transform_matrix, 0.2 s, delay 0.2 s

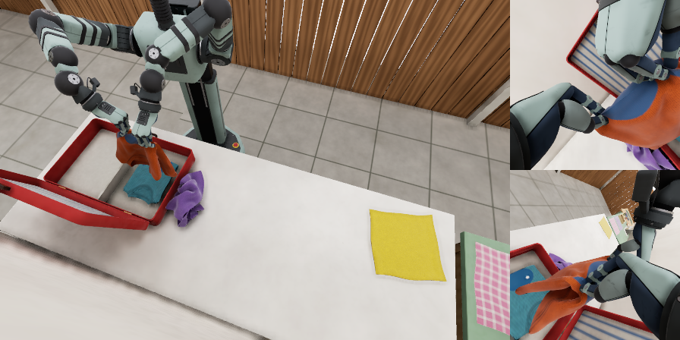R 518 -14 353, 13 -1 -99, 5 100 -1, 0, tips 17 27 105, 18 41 105, 5 39 105, -10 38 102. L 559 83 357, 14 -2 -99, -97 18 -14, 1, tips 12 -26 105, 18 -39 105, 7 -40 106, -11 -39 103. Base. Camera 993 521 1082, -48 -9 -87, -17 99 0
right matrix: -0.990 0.054 0.132 0.518 0.053 0.999 -0.012 -0.014 -0.133 -0.005 -0.991 0.353; gripper: 0.000; thumb: 0.017 0.027 0.105; index: 0.018 0.041 0.105; middle: 0.005 0.039 0.105; ring: -0.010 0.038 0.102
left matrix: -0.178 -0.974 0.138 0.559 -0.984 0.176 -0.022 0.083 -0.003 -0.140 -0.990 0.357; gripper: 0.001; thumb: 0.012 -0.026 0.105; index: 0.018 -0.039 0.105; middle: 0.007 -0.040 0.106; ring: -0.011 -0.039 0.103
base: 0.000 0.000 0.000

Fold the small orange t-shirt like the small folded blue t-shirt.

right matrix: -0.990 0.053 0.132 0.516 0.052 0.999 -0.012 -0.014 -0.133 -0.005 -0.991 0.354; thumb: 0.015 0.051 0.095; index: 0.016 0.026 0.097; middle: 0.004 0.032 0.102; ring: -0.010 0.039 0.102
left matrix: -0.177 -0.975 0.138 0.557 -0.984 0.176 -0.022 0.083 -0.003 -0.139 -0.990 0.357; gripper: 0.000; thumb: 0.015 -0.051 0.095; index: 0.016 -0.027 0.098; middle: 0.005 -0.033 0.102; ring: -0.010 -0.039 0.102
base: 0.025 -0.004 0.000
